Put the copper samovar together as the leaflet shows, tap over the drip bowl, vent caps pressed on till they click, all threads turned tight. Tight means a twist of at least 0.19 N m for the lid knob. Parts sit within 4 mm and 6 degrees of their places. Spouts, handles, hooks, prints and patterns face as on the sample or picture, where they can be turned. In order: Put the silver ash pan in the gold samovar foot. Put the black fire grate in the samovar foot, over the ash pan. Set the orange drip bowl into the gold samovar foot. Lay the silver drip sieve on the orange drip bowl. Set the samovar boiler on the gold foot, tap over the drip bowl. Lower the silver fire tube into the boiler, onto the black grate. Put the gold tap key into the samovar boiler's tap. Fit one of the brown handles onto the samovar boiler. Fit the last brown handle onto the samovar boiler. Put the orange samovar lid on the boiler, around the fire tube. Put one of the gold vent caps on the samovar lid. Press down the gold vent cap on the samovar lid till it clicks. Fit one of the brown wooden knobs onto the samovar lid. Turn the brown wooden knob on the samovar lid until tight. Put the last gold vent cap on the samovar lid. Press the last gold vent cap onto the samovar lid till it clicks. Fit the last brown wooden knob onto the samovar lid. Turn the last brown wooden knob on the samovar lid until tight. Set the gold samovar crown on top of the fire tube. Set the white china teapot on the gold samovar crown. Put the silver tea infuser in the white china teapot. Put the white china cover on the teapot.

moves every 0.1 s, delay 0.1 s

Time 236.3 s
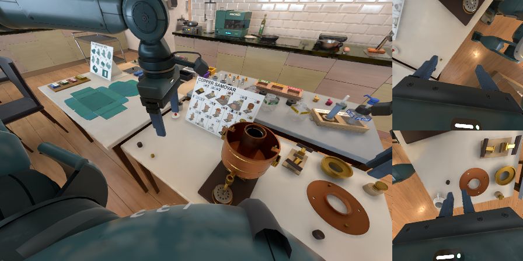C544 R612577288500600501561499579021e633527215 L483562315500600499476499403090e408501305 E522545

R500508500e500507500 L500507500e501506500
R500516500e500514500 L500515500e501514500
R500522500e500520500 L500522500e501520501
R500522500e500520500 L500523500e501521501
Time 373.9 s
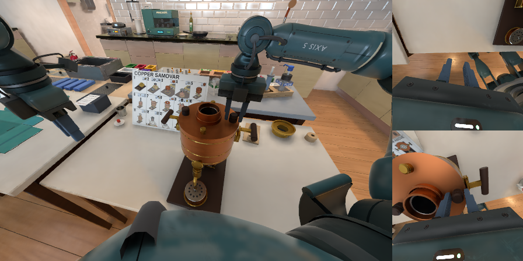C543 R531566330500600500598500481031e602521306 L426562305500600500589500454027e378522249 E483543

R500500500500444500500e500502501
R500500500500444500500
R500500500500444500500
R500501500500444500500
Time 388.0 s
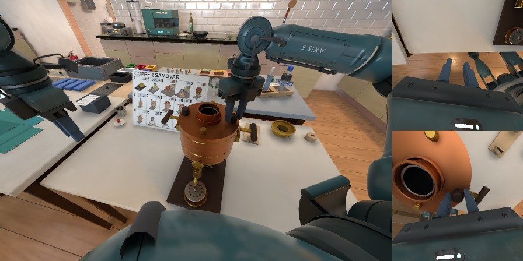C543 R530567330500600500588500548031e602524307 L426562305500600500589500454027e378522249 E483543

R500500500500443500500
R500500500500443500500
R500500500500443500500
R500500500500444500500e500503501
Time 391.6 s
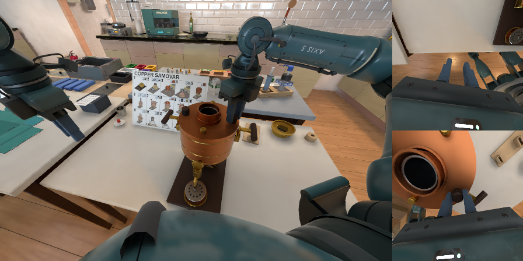C543 R530567330500600500589500546025e602524307 L426562305500600500589500454027e378522249 E483543

R500500501501557500500
R500500501501557500500
R500499501500557500500e500494498
R500499501500557500500
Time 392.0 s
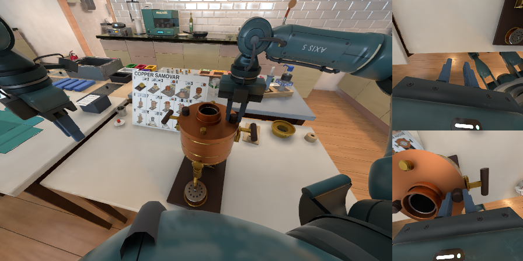C543 R530567330500600501590500456025e602521306 L426562305500600500589500454027e378522249 E483543

R500499501500557500500
R500499501500557500500
R501499501500557500500e500493497
R501499501500544500500
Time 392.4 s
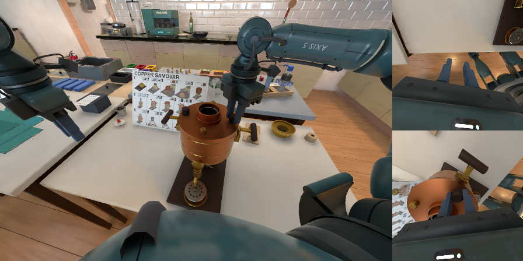C543 R530567330500600500527500404025e602519305 L426562305500600500589500454027e378522249 E483543

R501499500500522500500
hold
hold
hold
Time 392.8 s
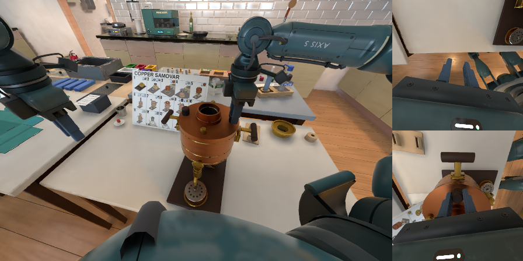C543 R530567330500600500498500400025e602518305 L426562305500600500589500454027e378522249 E483543

R501499500500500500510
R501499500500500500506
hold
R500500500
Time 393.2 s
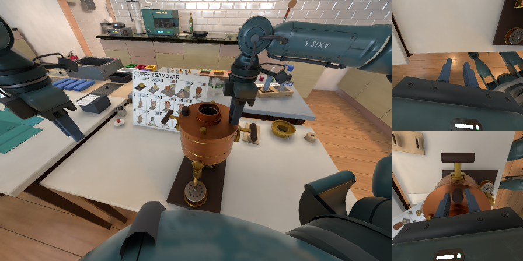C543 R531566330500600500497500400031e602518305 L426562305500600500589500454027e378522249 E483543

R500500500500488500500
R500501500500467500500
R500501500500452499500
R500500500500446499500e499503502
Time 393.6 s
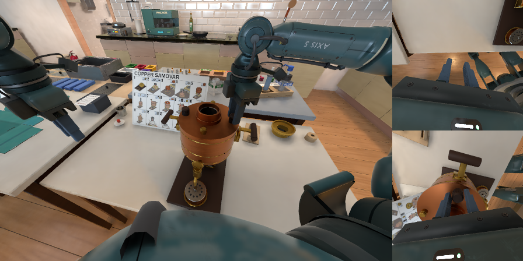C543 R531567330500600500528500404031e602519305 L426562305500600500589500454027e378522249 E483543

R499500500500446500500
R500500500500446500500
R500500500500446500500
R500500500500446500500e501503501
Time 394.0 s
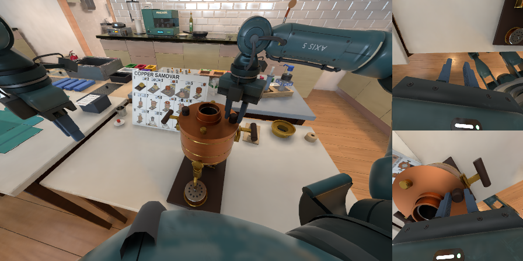C543 R530567330500600500592500462031e601522307 L426562305500600500589500454027e378522249 E483543

R500500500500447500500
R500500500500446500500
R500500500500446500500
R500500500500446500500e499503501
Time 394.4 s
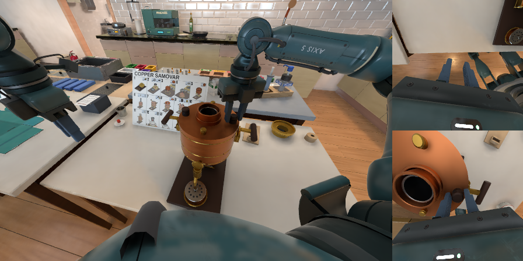C543 R530567330500600501596500529031e602523307 L426562305500600500589500454027e378522249 E483543

R500500500500446500500
R500500500500446500500
R500500500500447500500
R500500500500447500500e499502501
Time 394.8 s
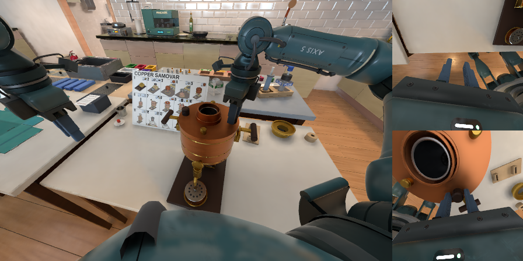C543 R530567330500600501538499593031e602526308 L426562305500600500589500454027e378522249 E483543

R500500500500446500500
R500500500500445500500
R500500500500446499500
R500500500500446499500e499501501
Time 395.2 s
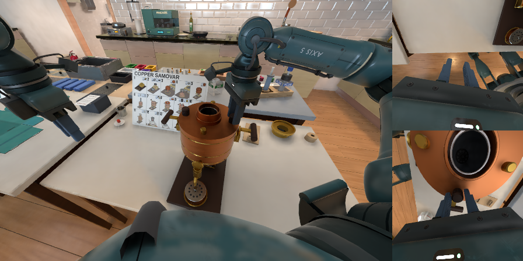C543 R530567330500600501470499595031e601527308 L426562305500600500589500454027e378522249 E483543

R500500500500446500500
R500500500500446500500
R500500500500446500500
R500500500500447499500
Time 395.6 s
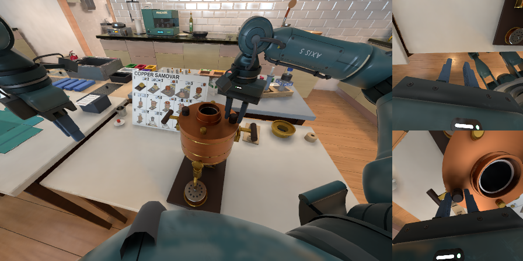C543 R530567330500600501407499537031e601529309 L426562305500600500589500454027e378522249 E483543

R500500500500446499500e499501501
R500500500499446499500
R500500500499446500500
R500500500500446500500
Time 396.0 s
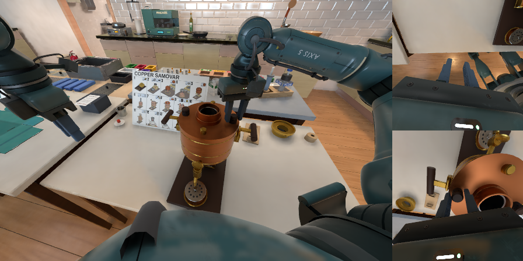C543 R530567330500600500405501469031e601529309 L426562305500600500589500454027e378522249 E483543

R500500500500458500500
R500500500500479500500
hold
hold
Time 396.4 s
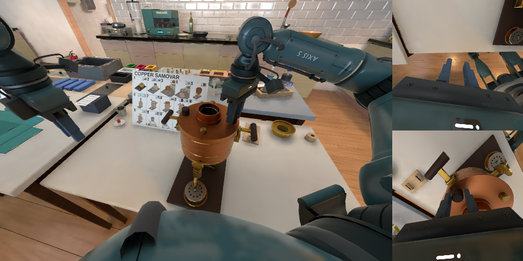C543 R530567330500600501430500428031e601531310 L426562305500600500589500454027e378522249 E483543

R500500500500500500480
hold
hold
hold
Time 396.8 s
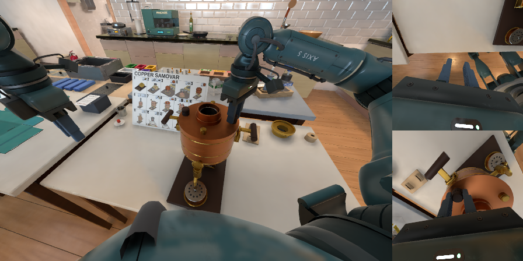C543 R530567330500600501430500428025e601531310 L426562305500600500589500454027e378522249 E483543

R500500500500513500500
R500500500500535500500e501494498
R500500500500550500500
R500500500500556500500
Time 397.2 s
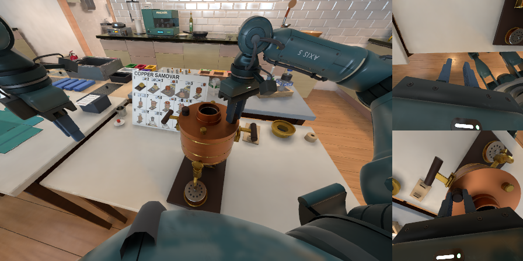C543 R530566330500600501411500455024e601530309 L426562305500600500589500454027e378522249 E483543

R500500500500556500500
R500500500500557500500
R500500500500557500500e501493498
R500500500500556500500
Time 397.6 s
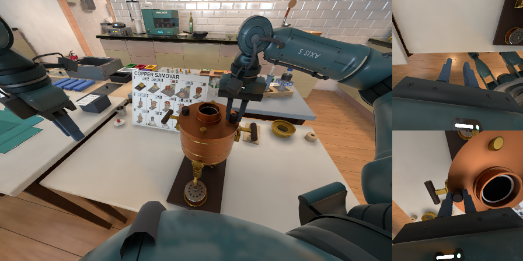C543 R530566330500600500406500535024e601529309 L426562305500600500589500454027e378522249 E483543

R500500500500556500500
R500500500501556500500
R500500500501556500500
R500500500500556500500e501494498
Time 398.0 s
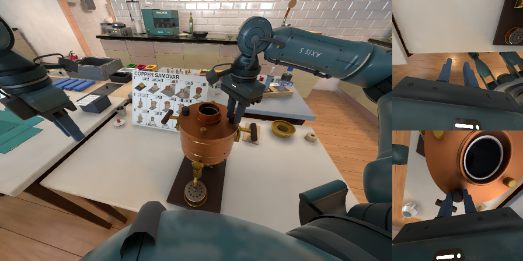C543 R531567330500600500462500593024e601527308 L426562305500600500589500454027e378522249 E483543

R500500500501556500500
R500500500501557500500
R500500500501557500500
R500500500501557500500e500494498
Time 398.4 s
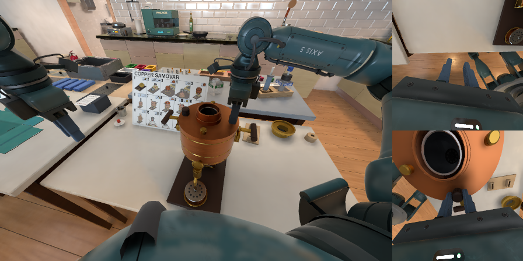C543 R530567330500600500543500590024e601526308 L426562305500600500589500454027e378522249 E483543

R500500501501556500500
R500500501501557500500
R500500501501556500500e500494498
R500500501501556500500
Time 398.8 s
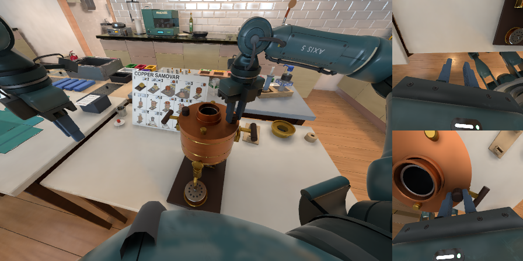C543 R530567330500600500598500520024e602523307 L426562305500600500589500454027e378522249 E483543

R500500501500557500500
R500500501500557500500
R500500501500548500500e500494498
R501499502500534500500
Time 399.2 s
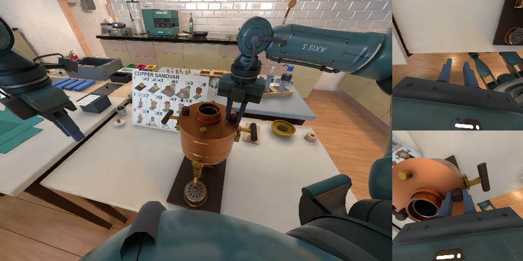C543 R530567330500600500587500451024e602522307 L426562305500600500589500454027e378522249 E483543

R501499503500532500500
R501499502500543500500
R500499502501553500500
R500499501501557500500e499493498
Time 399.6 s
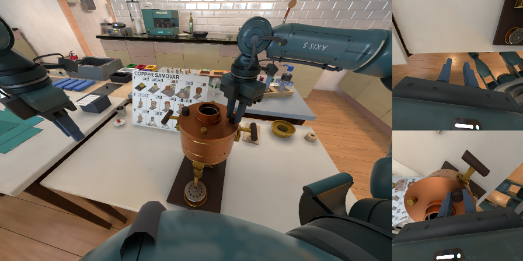C543 R531567330500600500538500408025e602520306 L426562305500600500589500454027e378522249 E483543

R500499501500546500500
R500500501500524500500
R499500501500508500500
hold
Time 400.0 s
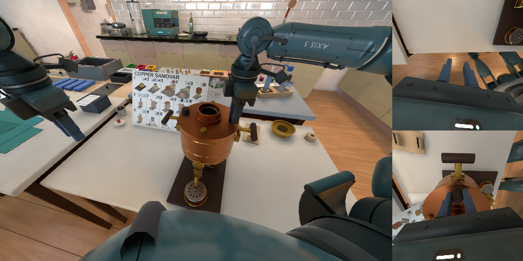C543 R531567330500600500498500400025e602519305 L426562305500600500589500454027e378522249 E483543

hold
R499500501500500500510
R499500501500500500508
R500500501
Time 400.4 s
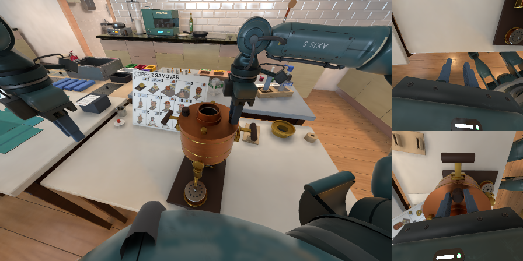C543 R531567330500600500498500400035e601518305 L426562305500600500589500454027e378522249 E483543

hold
R501497499
R500492499
R500486499
